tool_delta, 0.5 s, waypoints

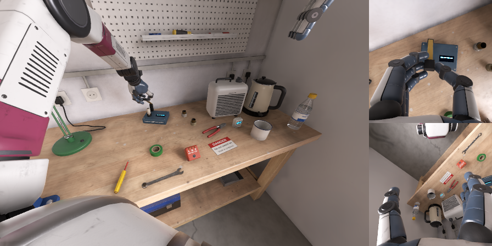R 250 3 226, 0 100 0, -91 0 41, 126, tips 0 -75 145, 23 74 147, 0 74 147, -23 74 147. L -224 340 681, 5 87 49, 99 0 -10, 18, tips 0 16 144, 23 -12 145, 0 -19 147, -23 -12 145. Camera 1381, 0 60 80, 100 0 0

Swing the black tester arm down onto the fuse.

R500500500 L453500535500502500485t500495498i500501500m500509498r500501500
